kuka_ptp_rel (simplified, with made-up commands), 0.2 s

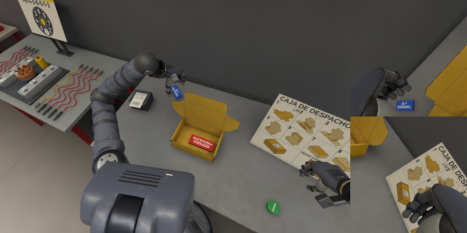R joints 52 68 -26 116 90 -84 0, 473 -292 1051, 0 0 -100, 76 64 0, 27, tips 15 25 124, 21 68 126, 4 67 125, -13 68 121, -28 70 109. L joints 85 62 -44 118 77 -105 47, 475 289 1150, -1 0 -100, -100 0 1, 69, tips 15 -5 124, 21 -89 125, 4 -89 125, -13 -89 121, -27 -87 110. Torso joints 654. Base. Camera 105 -77 1702, 38 41 -83, 64 -77 -8

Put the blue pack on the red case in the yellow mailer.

R: PTP_REL {A1 0.18, A2 -0.09, A3 -0.04, A4 0.24, A5 -0.08, A6 -0.15, A7 0.30}
R: GRIP(26.8)
L: PTP_REL {A1 -0.12, A2 0.44, A3 0.22, A4 0.15, A5 0.27, A6 0.15, A7 -0.13}
SET_base({forward 20.8, left -0.3, turn_left -2.25})
